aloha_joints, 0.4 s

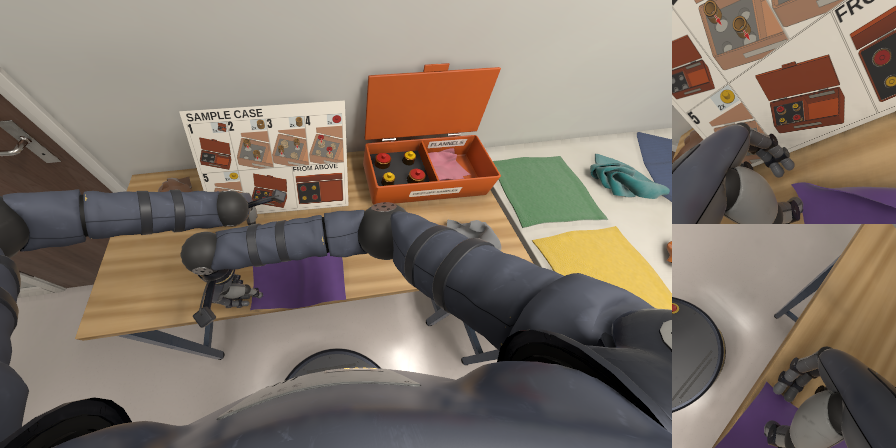R joints 55 -15 -93 73 56 -82 0, 331 169 895, 0 -54 -84, 1 84 -54, 29, tips 15 25 124, 24 68 125, 6 68 125, -10 40 66, -21 39 60. L joints 76 36 -114 99 32 -63 102, 546 168 899, -4 0 -100, -97 -23 4, 29, tips 15 -25 124, 24 -69 125, 6 -69 125, -10 -40 66, -21 -39 60. Torso joints 829. Base. Head -8 58. Camera 119 -9 1526, 52 -7 -85, -14 -99 0
[1.331, 0.625, -1.994, 1.719, 0.562, -1.094, 1.786, 0.30, 0.015, -0.025, 0.124, 0.024, -0.069, 0.125, 0.006, -0.069, 0.125, -0.010, -0.040, 0.066, -0.021, -0.039, 0.060, 0.958, -0.257, -1.626, 1.271, 0.969, -1.433, 0.002, 0.30, 0.015, 0.025, 0.124, 0.024, 0.068, 0.125, 0.006, 0.068, 0.125, -0.010, 0.040, 0.066, -0.021, 0.039, 0.060, 0.829, 0.000, 0.000, 0.000, -0.139, 1.013]

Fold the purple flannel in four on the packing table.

[1.416, 0.732, -2.039, 1.851, 0.508, -0.993, 1.670, 0.30, 0.015, -0.025, 0.124, 0.024, -0.069, 0.125, 0.006, -0.069, 0.125, -0.010, -0.040, 0.066, -0.021, -0.039, 0.059, 0.951, -0.092, -1.555, 1.535, 0.937, -1.327, 0.043, 0.30, 0.015, 0.025, 0.124, 0.024, 0.069, 0.125, 0.006, 0.069, 0.125, -0.010, 0.040, 0.066, -0.021, 0.039, 0.060, 0.829, 0.000, 0.000, 0.000, -0.139, 1.012]
